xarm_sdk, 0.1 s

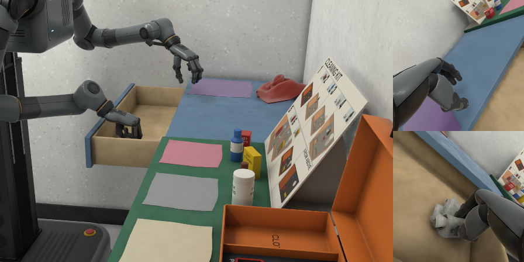R 363 -34 720, 19 0 -98, 98 0 19, 7, tips 8 25 123, 23 46 123, 6 49 126, -14 42 57. L 516 231 879, 15 -8 -99, -87 46 -17, 45, tips 17 -16 124, 26 -78 124, 6 -78 124, -13 -41 67. Base. Camera 684 -1485 1336, -7 93 -36, 100 9 3
right.set_servo_cartesian([363.0, -33.7, 719.9, 169.1, -0.2, 90.2])
right.set_gripper_position(58)
right.move_thumb(8.4, 24.5, 122.9)
right.move_index(23.4, 45.8, 123.3)
right.move_middle(5.6, 49.4, 125.6)
right.move_ring(-13.5, 42.5, 56.6)
left.set_servo_cartesian([516.2, 231.3, 879.4, -170.1, 0.1, -117.6])
left.set_gripper_position(398)
left.move_thumb(16.6, -16.2, 123.7)
left.move_index(26.3, -77.6, 124.5)
left.move_middle(5.6, -77.6, 124.4)
left.move_ring(-13.1, -40.6, 66.5)
base.move(0.0, 0.0, 0.0)

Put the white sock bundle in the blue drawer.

right.set_servo_cartesian([362.9, -33.7, 719.6, 169.2, -0.2, 90.1])
right.set_gripper_position(59)
right.move_thumb(17.0, 26.0, 122.4)
right.move_index(25.4, 68.5, 125.9)
right.move_middle(5.6, 68.4, 125.0)
right.move_ring(-13.5, 40.5, 62.7)
left.set_servo_cartesian([516.3, 231.3, 879.3, -170.1, 0.1, -117.6])
left.set_gripper_position(400)
left.move_thumb(16.5, -16.3, 123.7)
left.move_index(26.0, -78.2, 124.8)
left.move_middle(5.6, -77.5, 124.4)
left.move_ring(-13.3, -40.6, 66.6)
base.move(0.1, 0.0, 0.0)
